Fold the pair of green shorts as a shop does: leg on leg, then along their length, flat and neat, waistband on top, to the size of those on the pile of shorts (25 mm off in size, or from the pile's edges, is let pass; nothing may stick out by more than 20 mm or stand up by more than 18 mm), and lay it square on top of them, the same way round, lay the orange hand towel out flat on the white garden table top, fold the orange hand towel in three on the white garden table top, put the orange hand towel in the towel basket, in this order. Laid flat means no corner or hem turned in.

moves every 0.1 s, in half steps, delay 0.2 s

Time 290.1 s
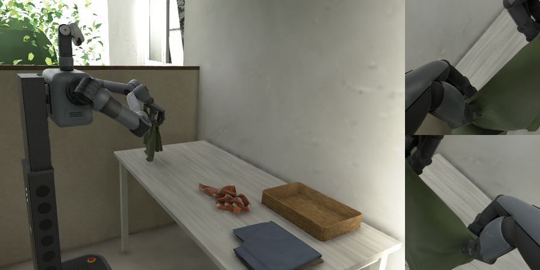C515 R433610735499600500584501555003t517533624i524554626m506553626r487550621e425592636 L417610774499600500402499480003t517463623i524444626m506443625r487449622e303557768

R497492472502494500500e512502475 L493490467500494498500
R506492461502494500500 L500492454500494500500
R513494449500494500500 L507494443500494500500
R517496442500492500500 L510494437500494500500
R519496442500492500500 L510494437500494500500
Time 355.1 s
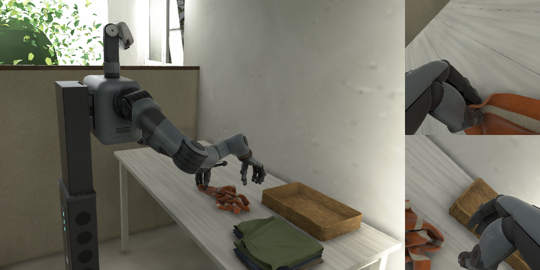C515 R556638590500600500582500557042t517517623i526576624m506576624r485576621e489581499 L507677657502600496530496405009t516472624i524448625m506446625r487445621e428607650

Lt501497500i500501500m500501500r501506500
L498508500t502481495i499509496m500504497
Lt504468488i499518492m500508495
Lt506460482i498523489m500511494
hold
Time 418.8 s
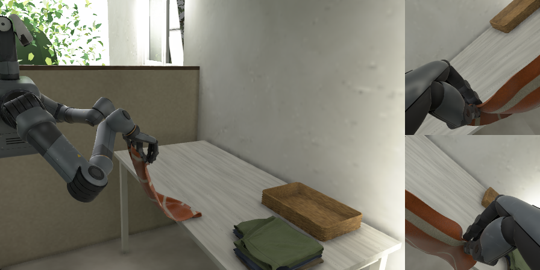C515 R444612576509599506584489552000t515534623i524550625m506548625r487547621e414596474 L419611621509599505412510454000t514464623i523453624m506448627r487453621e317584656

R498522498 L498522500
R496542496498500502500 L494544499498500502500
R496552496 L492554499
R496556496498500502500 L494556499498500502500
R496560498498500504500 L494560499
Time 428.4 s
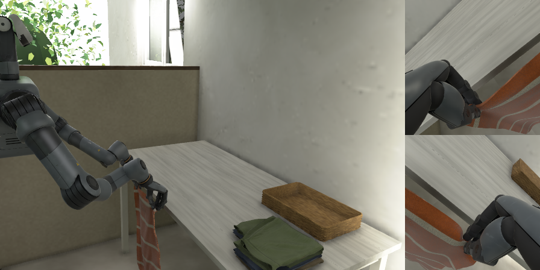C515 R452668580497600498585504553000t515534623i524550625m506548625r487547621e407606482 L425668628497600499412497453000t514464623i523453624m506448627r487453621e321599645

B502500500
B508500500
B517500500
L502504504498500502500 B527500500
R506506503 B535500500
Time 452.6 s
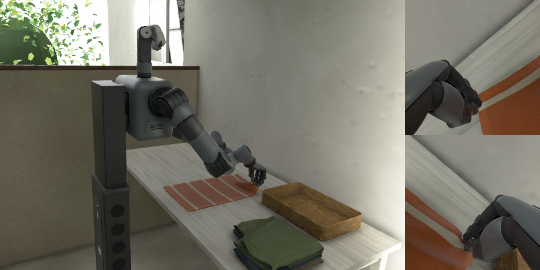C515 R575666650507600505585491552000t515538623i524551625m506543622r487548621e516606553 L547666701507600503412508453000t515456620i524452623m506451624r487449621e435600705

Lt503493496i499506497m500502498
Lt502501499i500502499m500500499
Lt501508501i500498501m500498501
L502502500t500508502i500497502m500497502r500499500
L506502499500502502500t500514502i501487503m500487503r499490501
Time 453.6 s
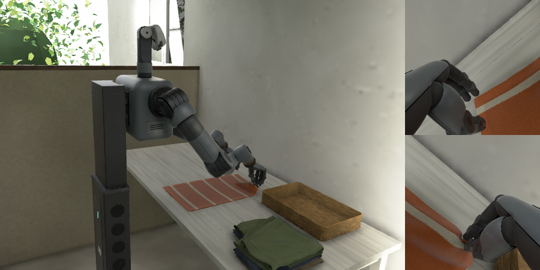C515 R575666650507600505585491553000t515538623i524551625m506543622r487548621e516606553 L549666701504600502411505455046t515486623i526424627m506424626r485424622e438599705

L512500501498502504500
L512502501496504504500
L512504503496504504500t501499500
L514502503498502504500
L512504503500500504500i500501500
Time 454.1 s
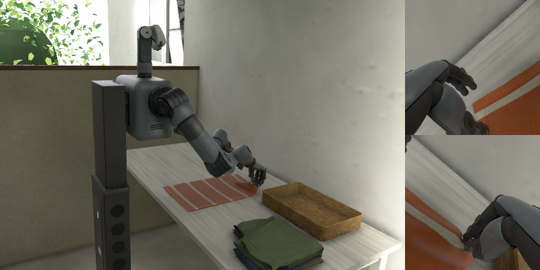C515 R575666650507600505585491553000t515538623i524551625m506543622r487548621e516606553 L552666701500600500410500457061t516493623i527415625m506414625r484415621e443597704

L512508501500500502500m500501500
L512512503
L510516503
L508520501
L506520501
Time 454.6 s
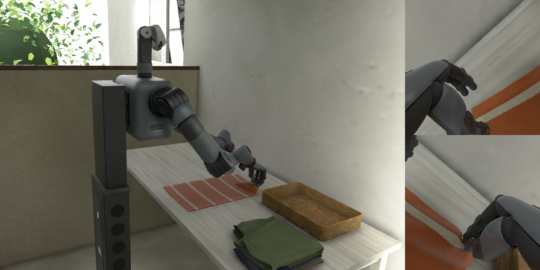C515 R575666650507600505585491553000t515538623i524551625m506543622r487548621e516606553 L556668702498600499409498458060t517492623i527415625m506415625r484415621e447596702

L502518502
L500516500
L500518500
L500518500
L500516500
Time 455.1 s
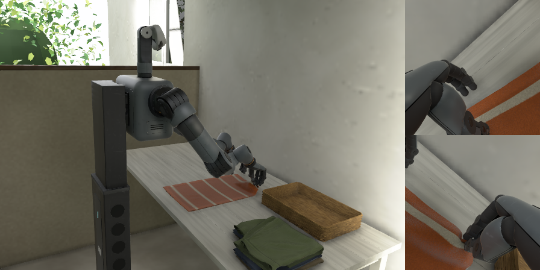C515 R575666650507600505585491553000t515538623i524551625m506543622r487548621e516606553 L557673702498600499409498458060t517492623i527415625m506415625r484415621e449597699

L500512500
hold
hold
hold
L500504500
L500508500
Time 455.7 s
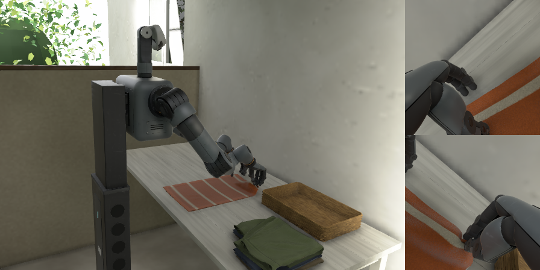C515 R575666650507600505585491553000t515538623i524551625m506543622r487548621e516606553 L557676702498600499409498458060t517492623i527415625m506415625r484415621e450598698

L500508500
L500508500
L500508500
L498508498
L498508498
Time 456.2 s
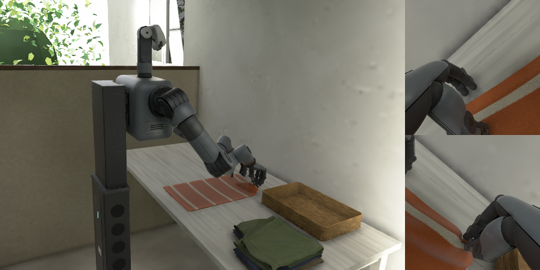C515 R575666650507600505585491553000t515538623i524551625m506543622r487548621e516606553 L557677702498600499409498458060t517492623i527415625m506415625r484415621e451598697

L500510500
hold
Lm500499500
Li500499499
hold
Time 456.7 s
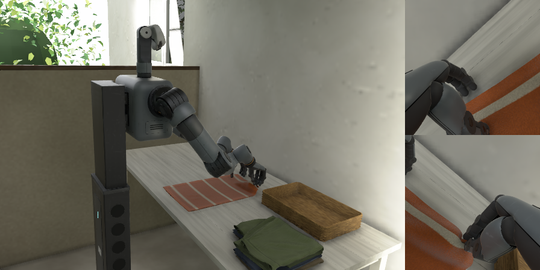C515 R575666650507600505585491553000t515538623i524551625m506543622r487548621e516606553 L557678702498600499409498458060t517492623i527416625m506416624r484415621e451599696

hold
Lt500495500i500504500m500503500r500504500
Lt500494500i499506500m500505500r500505500
hold
L498508500t500494500i499505500m500505500r500505500
Li500505500m500505500r500505500
Lr500505500
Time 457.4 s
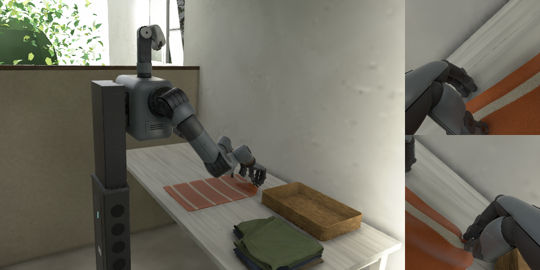C515 R575666650507600505585491553000t515538623i524551625m506543622r487548621e516606553 L557678702498600499409498458053t516490623i527420624m506419624r484420621e451599696

Lt501495500i500504500m500504500r500505500
Lt501495500i500504500m500504500r500505500
Lt501495500m500504500r500505500
Lt501494500i500504500m500504500r500505500
Li500504500m500504500r500505500
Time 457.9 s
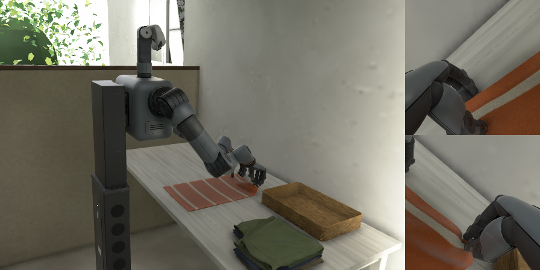C515 R575666650507600505585491552000t515538623i524551625m506543622r487548621e516606553 L557678702498600499409498458045t516487623i526426624m506426624r485427621e451599696

L498508502500500500500t501494500m500504500r500505500
Lt500494500i500504500m500504500r500505500
Lt500494500i500504500m500504500r500505500
Lt500494500m500504500r500505500
L500510502t501493500i500504500m500504500r500505500
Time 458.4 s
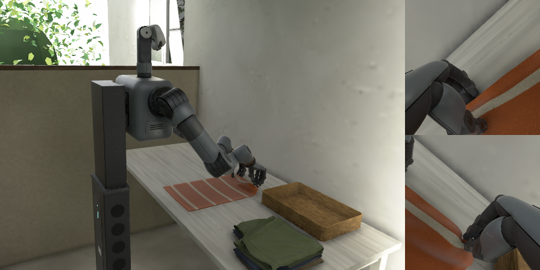C515 R575666650507600505585491552000t515538623i524551625m506543622r487548621e516606553 L557678702498600499409497458037t516485624i526431624m506432624r486435621e451599696

Li500504500m500504500r500505500
L500508502t501497500m500504501r500505500
Li500504500m500504500r500506500
Li500504500m500505500r500506500
Lm500505500r501506500
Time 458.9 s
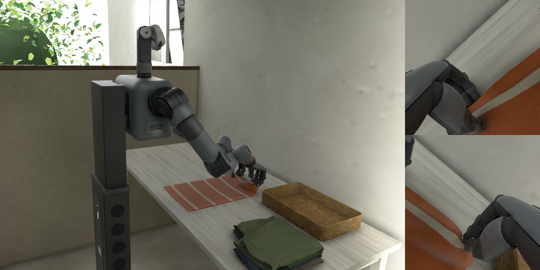C515 R575666650507600505585491553000t515538623i524551625m506543622r487548621e516606553 L557678702497600499409497458030t516483624i525436624m506438625r486442621e451598696

Li500504500m500505500r501506500
Li500504500m500505500r500505500
Li500504500m500505500
Li500504500m500505500
Li500504500m500505500
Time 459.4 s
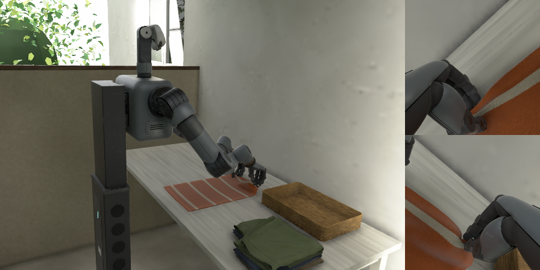C515 R575666650507600505585491553000t515538623i524551625m506543622r487548621e516606553 L557678702497600499409497458023t516484624i524442624m506445625r487451621e451598696

Li500505500m500505500
Li500505500
Li500505500
L500510502t501493499i500505499m500502499
Lt502475495i499509496m500505497
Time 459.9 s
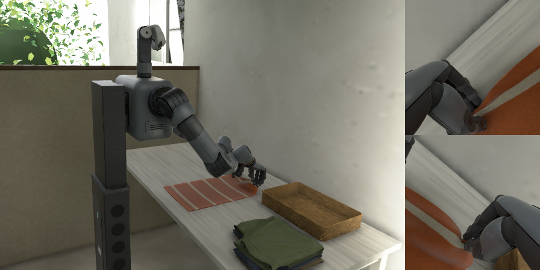C515 R575666650507600505585491553000t515538623i524551625m506543622r487548621e516606553 L557678702497600499409497458017t516484624i524448625m506452625r487452621e451598696

L498508502t504461489i499516492m500509495
Lt505455484i498519490m500511494
hold
Lt505462484i498519490
Lt505462483i498520489
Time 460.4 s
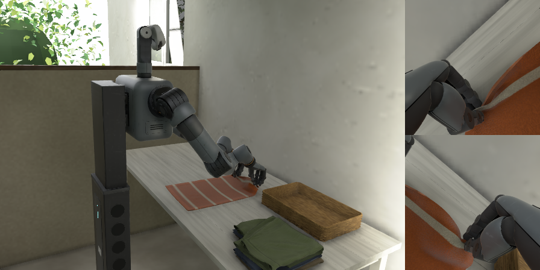C515 R575666650507600505585491552000t515538623i524551625m506543622r487548621e516606553 L557678702498600499409497458002t517472623i523454623m506453624r487452621e451599696

L500510504t505461483m500511493
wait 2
R498500502 L496498502
R494496501 L492486503502498498500
R490492497500500498500 L490478503503498494500
R485488491502500496500 L486472499503498494500
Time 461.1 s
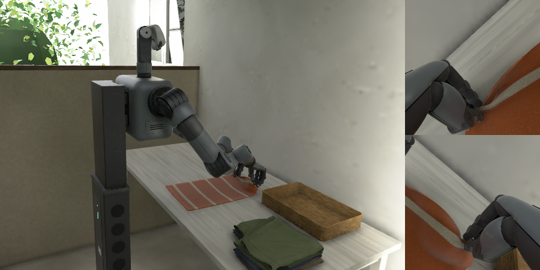C515 R575665650507600505585491553000t515538623i524551625m506543622r487548621e516606553 L557677702498600499409497458001t517471623i523454624m506452625r487452621e450599697

R483488490504500496500 L479470494503498494500
R483490490504500496500 L475472492503498492500
R483492490502500496500 L473474490503498492500
R483490492502500496500 L471478487503498492500
R481492492504500496500 L468480485503498492500
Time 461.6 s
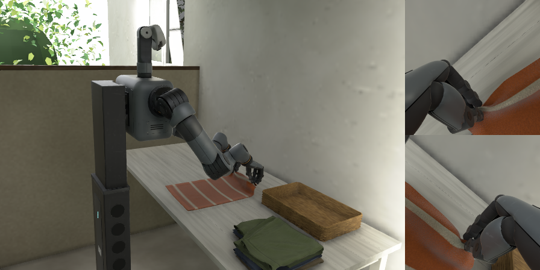C515 R571662648510599507584488552000t515538623i524551625m506543622r487548621e514607548 L552669701504600502410505456001t517471623i523453624m506452625r487452621e442600702

R481492490504500496500 L467482487505498493500
R479494488502500496500 L468486485503500494500e465502511
R481494490502500496500 L468488485503500494500e465502509
R481498490502500498500 L468490485503498494500e464504505
R481496490504500498500 L468490483503498494500
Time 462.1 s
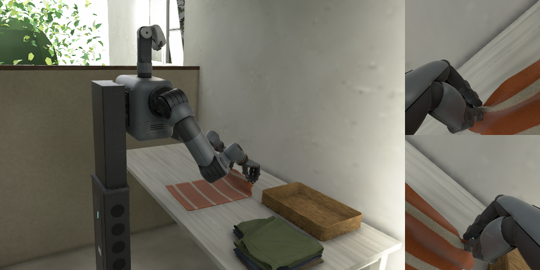C515 R566659646515599509584483552000t515538623i524551625m506543622r487548621e510608543 L544663697512599506412513455001t517470623i523453624m506452625r487452621e431602705

R481496490504500496500 L468492485503500494500
R481498490502500496500 L468492485503500494500
R481500492502500498500 L470496485501498494500
R485500493502500498500 L475498486502500496500
R491502495 L485500493502500498500
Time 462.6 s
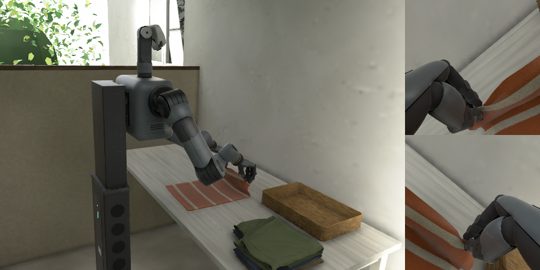C515 R561658643518598511583479551000t515538623i524551625m506543622r487548621e506609538 L535660693518598510413520455001t517470623i523453624m506451625r487452621e421603706

hold
hold
hold
hold
hold
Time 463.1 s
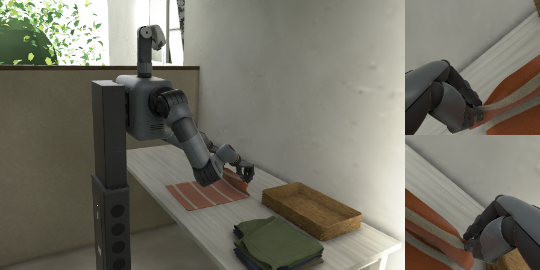C515 R559658642519597512583478551000t515538623i524551625m506543622r487548621e505610537 L532659692520597511414522455001t517470623i523453624m506451625r487452621e417604705

R489502493502500496500 L489502493502500496500
R479504488503500494500e486502481 L481502488503502494500
R472504483503502494500e480502478 L475504486503502492500
R470504483503502494500e474504478 L473504487503502492500
R470508483505502493500e470504479 L472506485503502492500
